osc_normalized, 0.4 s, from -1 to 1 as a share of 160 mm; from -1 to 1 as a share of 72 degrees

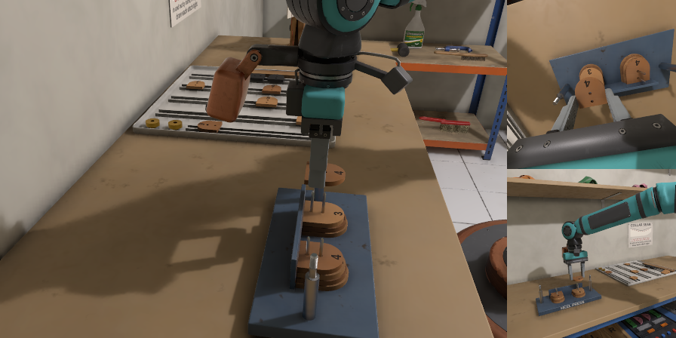R 604 400 911, 0 -1 -100, -2 100 -1, 50. Camera 588 958 1213, 16 -86 -48, -98 -19 1

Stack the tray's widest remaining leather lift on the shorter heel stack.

[-0.007, 0.003, -0.029, 0.000, 0.000, 0.000, 0.25]
